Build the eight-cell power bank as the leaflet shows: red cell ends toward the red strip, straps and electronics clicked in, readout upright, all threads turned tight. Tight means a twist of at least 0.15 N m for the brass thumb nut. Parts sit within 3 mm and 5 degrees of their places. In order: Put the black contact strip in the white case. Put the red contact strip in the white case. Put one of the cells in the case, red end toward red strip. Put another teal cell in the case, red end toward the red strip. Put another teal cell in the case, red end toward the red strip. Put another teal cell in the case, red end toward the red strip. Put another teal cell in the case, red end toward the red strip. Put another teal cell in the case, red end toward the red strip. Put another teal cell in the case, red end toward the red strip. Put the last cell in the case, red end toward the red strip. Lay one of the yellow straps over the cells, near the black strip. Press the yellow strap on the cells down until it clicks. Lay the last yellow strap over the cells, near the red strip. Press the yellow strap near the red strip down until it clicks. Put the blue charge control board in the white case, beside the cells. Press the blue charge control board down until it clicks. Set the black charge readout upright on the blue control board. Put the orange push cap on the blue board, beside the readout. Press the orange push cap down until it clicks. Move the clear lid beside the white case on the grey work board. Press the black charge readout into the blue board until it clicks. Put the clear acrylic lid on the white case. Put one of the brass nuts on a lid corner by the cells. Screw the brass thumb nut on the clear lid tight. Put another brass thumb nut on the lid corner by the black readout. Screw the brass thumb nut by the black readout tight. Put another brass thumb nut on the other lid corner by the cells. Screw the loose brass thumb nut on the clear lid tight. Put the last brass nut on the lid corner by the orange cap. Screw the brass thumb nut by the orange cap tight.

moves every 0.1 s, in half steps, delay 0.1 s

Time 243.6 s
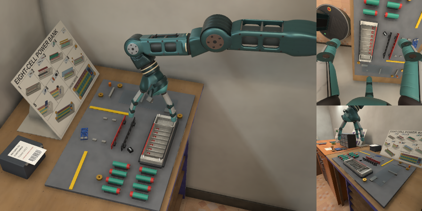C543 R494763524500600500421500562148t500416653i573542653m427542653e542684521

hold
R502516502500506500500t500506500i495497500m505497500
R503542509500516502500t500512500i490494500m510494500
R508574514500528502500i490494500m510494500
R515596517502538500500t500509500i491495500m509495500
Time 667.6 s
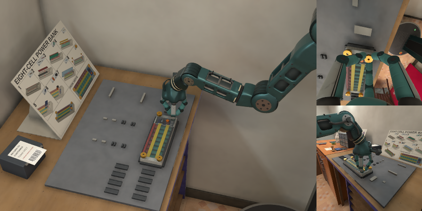C543 R513801556500600500582500443015t500483652i513507652m486508652e589749523

R501504496i489488493m509492495
R503504496i489488493m509492495
Ri489488493m509492495
Ri489488493m509492495
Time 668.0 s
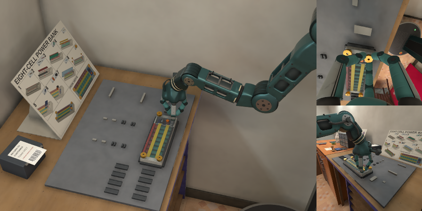C543 R513801556500600500582500443015t500483652i513507652m486508652e589750523

Ri489488493m509492495
Ri489488493m509492495
Ri489488492m509492495
Ri489488492m509492495
R504504499i489488493m509492495
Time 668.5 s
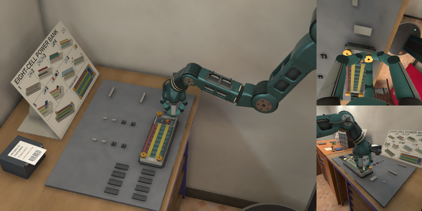C543 R513801556500600500582500443015t500483652i513507652m486508652e589750523

Ri489488493m509492495
Ri489488493m509492495
R504504501i489488493m509492495
Ri489488493m509492495
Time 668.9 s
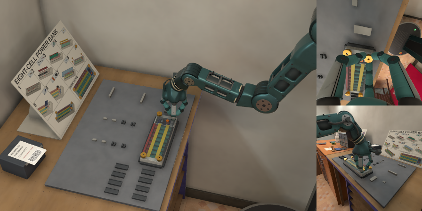C543 R513801556500600500582500443015t500483652i513507652m486508652e590750523

R502504502i489488493m509492495
Ri489488493m509492495
Ri489488493m509492495
Ri489488492m509492495
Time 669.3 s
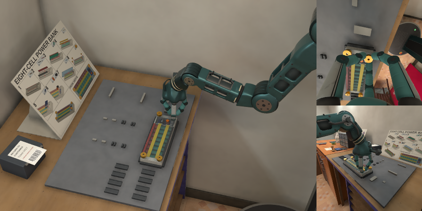C543 R513801556500600500582500443015t500483652i513507652m486508652e590750523

Ri489488492m508492495
Ri490488492m508492495
Ri490488493m508492495
R500504502i490488493m509492495
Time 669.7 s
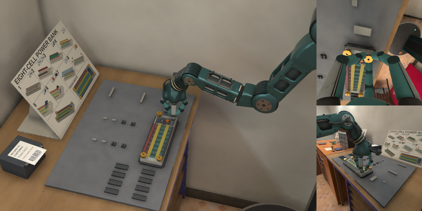C543 R513801557500600500582500443015t500483652i512507652m485508652e590750523

R498504502i490488493m508492495
R498504502i490488493m508492495
R498504500i490488493m508492495
R498504498i490488493m508492495
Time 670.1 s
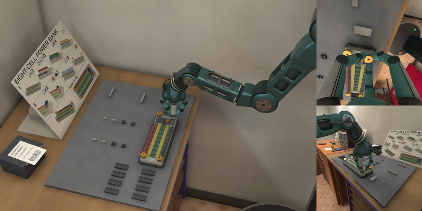C543 R513801557500600500582500443015t500483652i512507652m486508652e589749523

R499504496i490488493m508492495
R501504494i490488493m508492495
R503504494i490488493m508492495
Ri490488493m508492496
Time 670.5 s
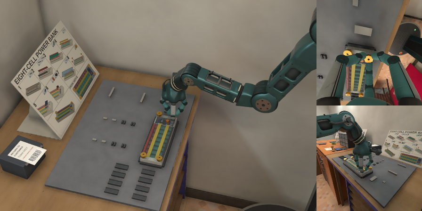C543 R513801556500600500582500443015t500483652i513507652m486508652e589749523

Ri490488493m508492496
Ri490488493m508492496
Ri490488493m508492495
Ri490488493m508492495
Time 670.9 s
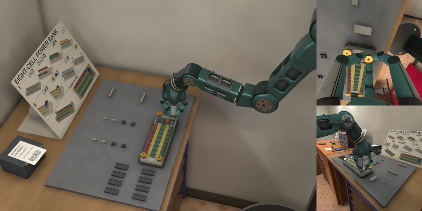C543 R513801556500600500582500443015t500483652i513507652m486508652e589750523

R503504496i490488493m508492495
R505504497i490488493m508492495
R506504499i490488493m508492495
R506504501i490488493m508492495
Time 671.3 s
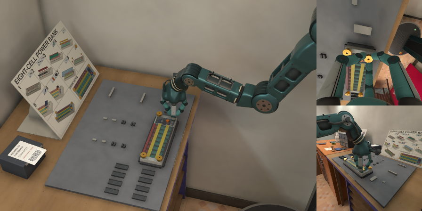C543 R513801556500600500582500443015t500483652i512507652m486508652e590750523

R506504503i490488493m508492495
R503504505i490488493m508492495
R501504506i490488493m508492495
R497500506i490488493m508492495
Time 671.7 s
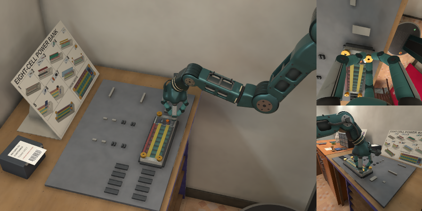C543 R514802556500600500582500443016t500483652i513507652m485508652e590750523

Ri490488493m508492495
Ri490488493m508491495
Ri490488493m508491495
Ri490488493m508491495
